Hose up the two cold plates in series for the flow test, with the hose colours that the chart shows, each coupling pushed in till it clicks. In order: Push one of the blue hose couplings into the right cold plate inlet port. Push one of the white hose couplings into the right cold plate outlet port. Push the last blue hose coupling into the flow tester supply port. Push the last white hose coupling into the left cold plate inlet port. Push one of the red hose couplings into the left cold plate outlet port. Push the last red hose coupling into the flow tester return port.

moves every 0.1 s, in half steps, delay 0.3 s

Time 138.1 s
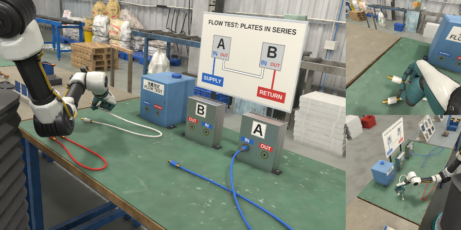C519 R429615594458586531563503578000t517534607i519555608m507544566r490542559l479541553e420588481

R541484438499536503500l501500501
R547486429499536503500
R553490420499532503500
R559490414499528503500
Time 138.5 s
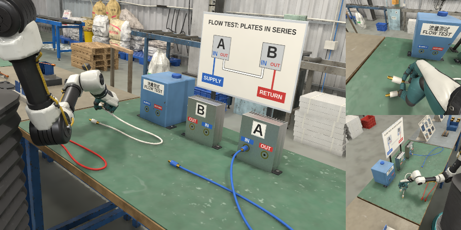C519 R436612585465584541581505559000t517534607i519555608m507544568r490541561l478540555e421590472

R562494412500522500500
R560496413500520500500
R556498418500516500500
R550498427500514500500
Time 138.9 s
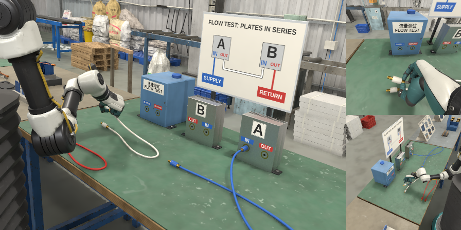C519 R447610569474584548592506539000t517534607i519555608m507544569r490541561l479540556e429591458

R538498444500510500500m500500499r500500499l500500499
R524496463500508500500r500500498l500501498
R511498481m500500498
hold
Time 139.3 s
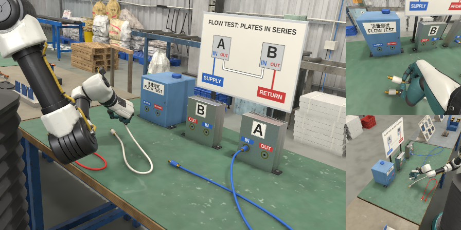C519 R460610552480583551596506527000t517534607i519555608m507544569r490541561l479540556e448583441

hold
R498498504497500499500
hold
R498496501
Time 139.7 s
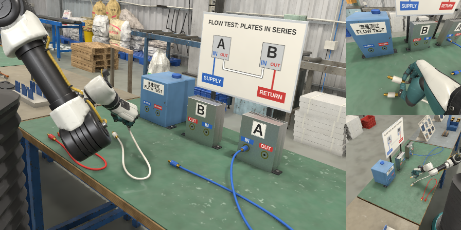C519 R463610546482583552597506524000t517534607i519555608m507544567r490541560l479541554e455577435

hold
hold
hold
hold
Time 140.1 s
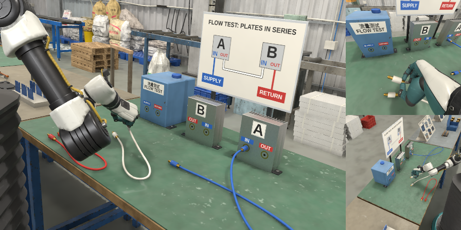C519 R463610547482584551597507524000t517534607i519555608m507544567r490541560l479541554e455577436

R498500504
hold
hold
hold
B499499500
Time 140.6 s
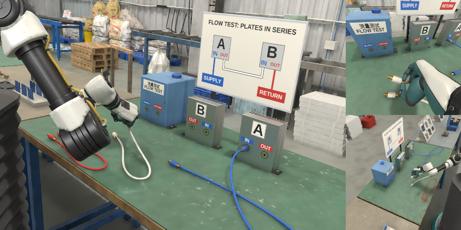C519 R463610547482584551597507524000t517534607i519555608m507544567r490541560l479541554e455577436

B496496499
B492492498
B487488496
B482484495
B478480494
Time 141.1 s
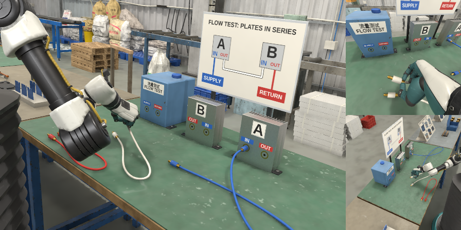C519 R464610547482584551597506524000t517534607i519555608m507544567r490541560l479541554e455578435

B475478493
B472475492
B470473492
B468471491
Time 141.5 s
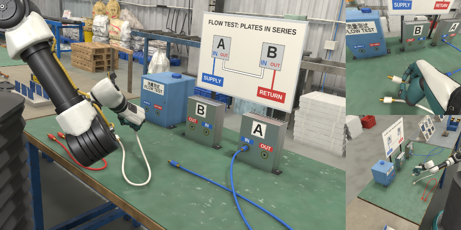C519 R472610538483584551597507522000t517534607i519555608m507544567r490541560l479541554e462577427

B467470491
B467469491
B466469491
B467470491
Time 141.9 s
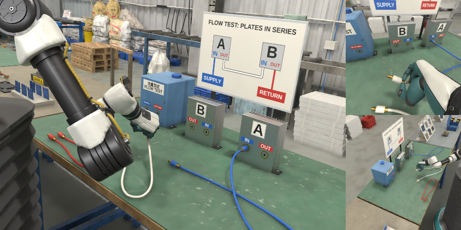C519 R486610523484584552598507520000t517534607i519554608m507544567r490541560l479541554e473578412

B469472491
B472474492
B474476493
B476479494
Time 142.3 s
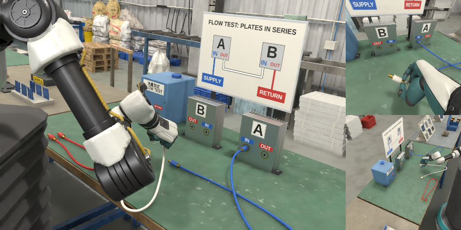C519 R502610505485584552598507517000t517534607i519554608m507544567r490541560l479541554e485578395

B480482494
B485486496
B489490497
R496498505500500500500 B494495498
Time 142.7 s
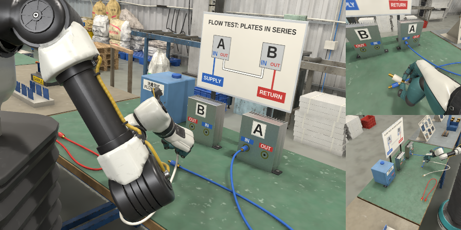C519 R513610491486584553599507515000t518534607i519554608m507544567r490541560l479541554e494578382

hold
hold
hold
Rt500506497i501495497m500500499r500501499l500500499
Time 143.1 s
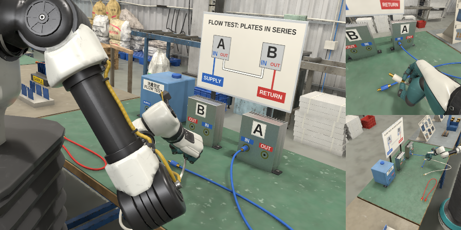C519 R519610485487584553599507514000t518534607i519554608m507544567r490541560l479541554e498578376

hold
Ri501494497m500500497r500501498l500501498
hold
Rm500501498r500501498
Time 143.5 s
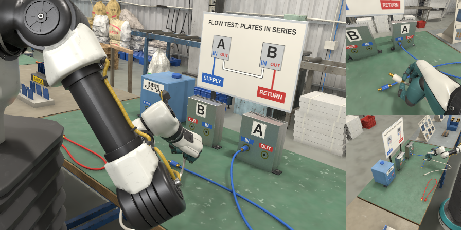C519 R518610485487584553599507514000t518534607i519554608m507544567r490541559l479541554e499578375

hold
hold
R496498498500510500500
R493498493500520500500
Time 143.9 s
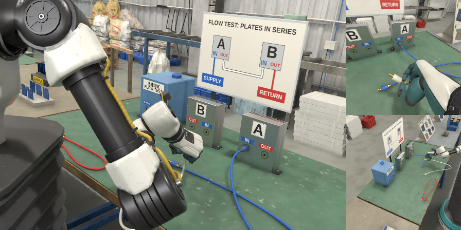C519 R518610485487584553599507514000t518534607i519554608m507544564r490542557l478542552e499577375

R489498490500530500500
R486498490500536500500
R487498487500538500500t501507497i501494497m500500499r499500499l500500499
R490498488500538500500t501509496i501493496
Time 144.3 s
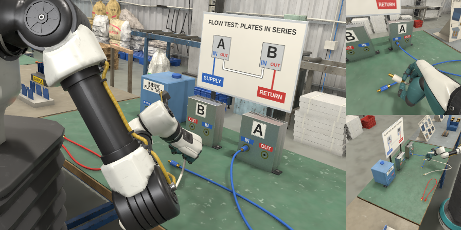C519 R518610484490584554600507507001t518534607i519554608m507545563r490543557l478542552e495580376

R501500490500538500500t500507497i500494497
R515502490500538500500
R547504491501534502500i501494497
R578506495502530503500t501505497i501495498m500500501r500500501l501500501
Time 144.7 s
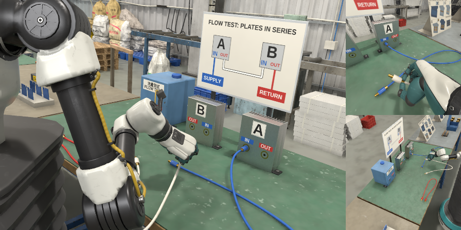C519 R517610481504583555598507481000t518534607i520554608m507545563r490543556l478542551e480588382

R600508500502522503500m500499502l501499502
R608508501504514502500m500499503r500499502
R609506503504510502500m500499503r500499503l501499502
R606506502504508502500t500506497m500500503l500499502
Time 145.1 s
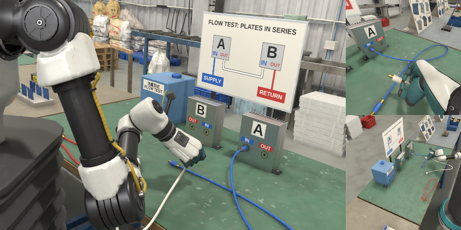C519 R526611480517583553590509458000t518534607i519554608m507545563r489543556l478542551e484588387

R603508507504508502500m500500503r500499502
R598512515506510501500r500500502l500500502
R586518530510516501500m500500502
R571526542510518501500r500500501l501500501
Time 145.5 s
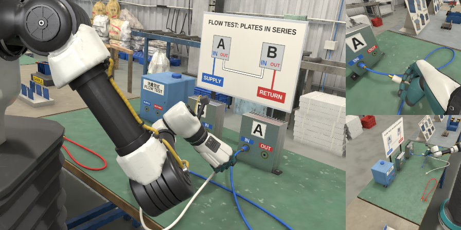C519 R549613480520582554586512450000t518534607i519554608m507544566r490542559l479540553e504576388

R551522546507516500500
R538514544504510499500
R530506538
R522500531501502497500
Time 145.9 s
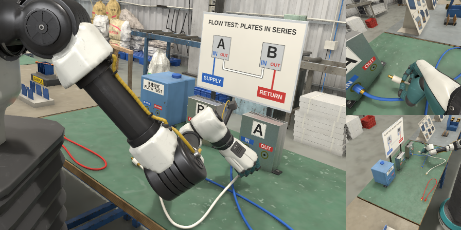C519 R569618485524579557580516443000t517534607i519554608m507544569r490542561l478540555e507574397

R511498517
Rt501507496i501494496m500500499r500500499l500500499
Ri501494497m500500497r500501497l500501498
hold
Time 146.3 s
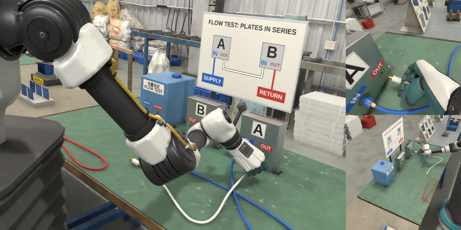C519 R576620493527578557578518439000t517534607i519554608m507544569r490541561l479540555e504575411

Rt501507497m500500497r500501497l501501498
Rm500500497r500501497l500501498
R497496499
hold
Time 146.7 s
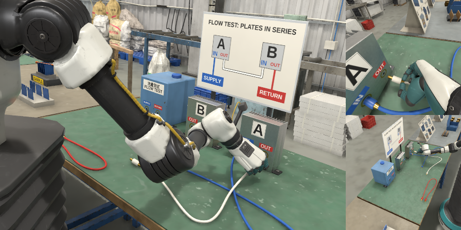C519 R577620494528578557577517439000t517534607i519554608m507544566r490542559l478541554e504575412

R498494497m500501499l500500499
hold
hold
hold
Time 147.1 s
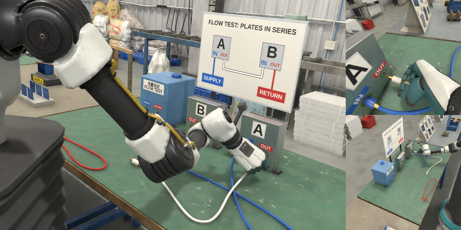C519 R577620494528578557578517439000t517534607i519554608m507544564r490543556l478542552e504575412

R506500506
R514500510
R515500512
R511498510
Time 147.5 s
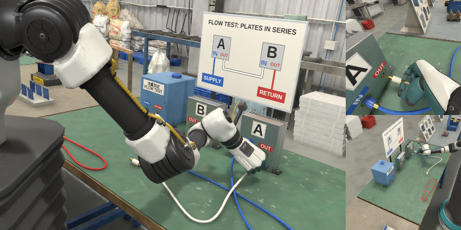C519 R577620494528578557577517439000t517534607i519554608m507545563r490543556l478542551e504575412

R508496509
R507496507
R504498507
R504498507
